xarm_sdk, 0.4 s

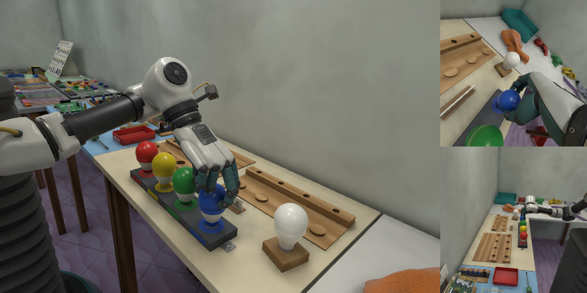R 381 -534 93, 0 0 -100, 14 -99 0, 46, tips 14 15 124, 23 76 125, 5 75 125, -10 43 56, -22 42 51. Base. Camera 96 -854 372, 63 67 -39, 74 -67 4
arm.set_servo_cartesian([381.3, -533.5, 93.4, -180.0, -0.1, 8.0])
arm.set_gripper_position(403)
arm.move_thumb(13.9, 14.9, 124.3)
arm.move_index(23.5, 75.8, 125.1)
arm.move_middle(5.4, 75.0, 125.0)
arm.move_ring(-9.8, 43.0, 55.6)
arm.move_little(-21.8, 41.5, 51.0)
base.move(0.0, 0.0, 0.0)

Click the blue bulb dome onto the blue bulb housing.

arm.set_servo_cartesian([379.6, -531.9, 75.6, -179.8, 0.0, 8.0])
arm.set_gripper_position(272)
arm.move_thumb(16.3, 50.8, 114.4)
arm.move_index(21.7, 56.0, 120.3)
arm.move_middle(5.2, 57.1, 119.1)
arm.move_ring(-9.9, 43.2, 55.2)
arm.move_little(-21.1, 40.6, 51.7)
